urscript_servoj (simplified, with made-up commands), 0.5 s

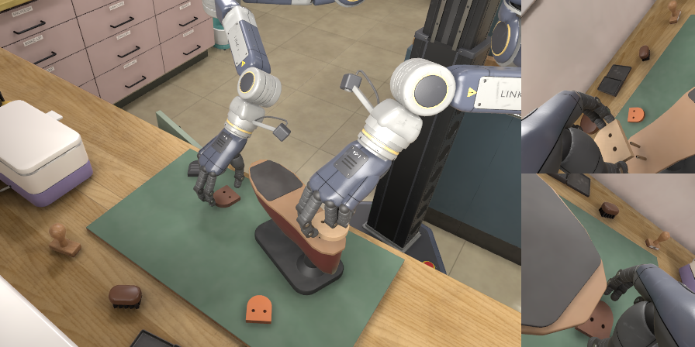R joints 33 86 -107 92 47 -61 80, 565 -121 39, 0 0 -100, 100 -7 0, 59, tips 15 10 124, 24 84 126, 7 84 125, -10 40 66, -21 39 60. L joints 44 102 -88 89 80 -61 37, 586 165 205, 0 0 -100, -97 22 0, 51, tips 15 -13 125, 24 -79 125, 6 -79 125, -10 -42 60, -22 -41 54. Torso joints 554. Base. Camera 969 412 718, -51 -52 -69, -72 69 0
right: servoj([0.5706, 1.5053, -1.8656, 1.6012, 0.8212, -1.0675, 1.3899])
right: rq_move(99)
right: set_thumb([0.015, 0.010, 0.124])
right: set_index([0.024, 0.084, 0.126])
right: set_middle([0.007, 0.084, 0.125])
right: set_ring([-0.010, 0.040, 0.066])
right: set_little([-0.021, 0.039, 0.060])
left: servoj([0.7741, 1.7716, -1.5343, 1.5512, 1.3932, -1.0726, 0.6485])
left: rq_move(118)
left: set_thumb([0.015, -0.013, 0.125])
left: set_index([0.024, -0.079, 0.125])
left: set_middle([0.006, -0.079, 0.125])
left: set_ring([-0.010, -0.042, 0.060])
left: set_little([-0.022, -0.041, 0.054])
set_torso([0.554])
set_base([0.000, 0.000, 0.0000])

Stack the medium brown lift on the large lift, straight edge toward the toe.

right: servoj([0.5714, 1.4717, -1.8844, 1.5885, 0.7849, -1.0488, 1.3956])
right: set_middle([0.007, 0.083, 0.125])
left: servoj([0.7804, 1.7546, -1.5532, 1.6269, 1.3396, -1.0688, 0.7363])
left: rq_move(157)
left: set_thumb([0.015, -0.020, 0.124])
left: set_index([0.023, -0.075, 0.125])
left: set_middle([0.006, -0.076, 0.124])
left: set_little([-0.021, -0.041, 0.054])
set_base([0.000, 0.000, 0.0001])
